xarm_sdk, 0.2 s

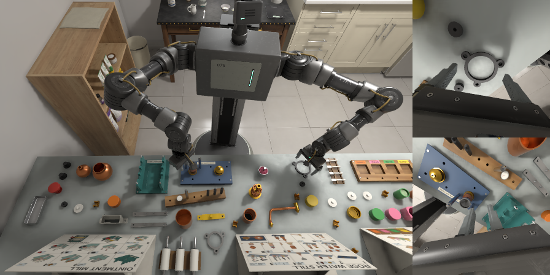R 494 -186 191, -1 0 -100, 84 -54 -1, 28. L 344 433 44, 0 0 -100, -80 -60 0, 104. Base. Camera 911 -43 1090, -54 -6 -84, -12 99 1
right.set_servo_cartesian([494.3, -185.9, 191.1, -179.7, 0.2, 57.6])
right.set_gripper_position(215)
left.set_servo_cartesian([344.3, 433.0, 44.4, -179.9, 0.1, -52.9])
left.set_gripper_position(800)
base.move(0.0, 0.0, 0.0)

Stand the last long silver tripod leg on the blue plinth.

right.set_servo_cartesian([546.2, -174.3, 196.9, -180.0, -0.1, 51.6])
left.set_servo_cartesian([344.1, 433.0, 44.5, -179.9, 0.1, -52.9])
base.move(0.1, 0.0, 0.0)
